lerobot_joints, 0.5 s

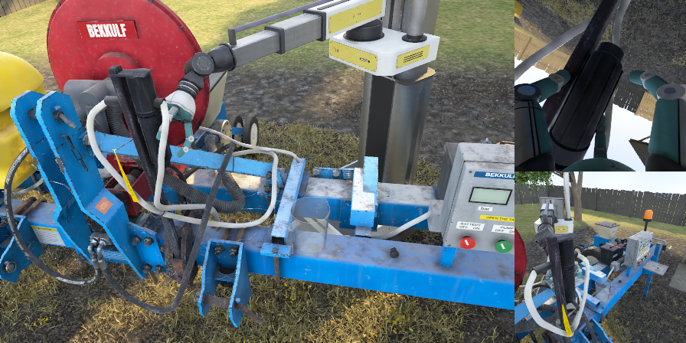R joints -10 169 169 31 -37 -127, 996 243 413, 73 44 -52, -52 85 0, 97, tips 0 -57 146, 48 28 147, -49 29 147. Torso joints 730. Camera 1194 1147 925, -38 -72 -58, -85 52 -9
{"j1.pos": -9.9, "j2.pos": 169.1, "j3.pos": 169.1, "j4.pos": 31.2, "j5.pos": -37.2, "j6.pos": -127.2, "grip.pos": 68, "thumb_x.pos": 0.0, "thumb_y.pos": -57.0, "thumb_z.pos": 146.4, "index_x.pos": 48.2, "index_y.pos": 27.8, "index_z.pos": 146.5, "middle_x.pos": -49.1, "middle_y.pos": 28.6, "middle_z.pos": 146.8, "t1.pos": 730.3}

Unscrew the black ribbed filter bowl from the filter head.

{"j1.pos": -10.2, "j2.pos": 168.3, "j3.pos": 168.3, "j4.pos": 29.5, "j5.pos": -36.5, "j6.pos": -125.1, "grip.pos": 45, "thumb_x.pos": 0.0, "thumb_y.pos": -41.2, "thumb_z.pos": 146.5, "index_x.pos": 31.8, "index_y.pos": 18.4, "index_z.pos": 146.5, "middle_x.pos": -33.5, "middle_y.pos": 19.2, "middle_z.pos": 146.8, "t1.pos": 730.3}
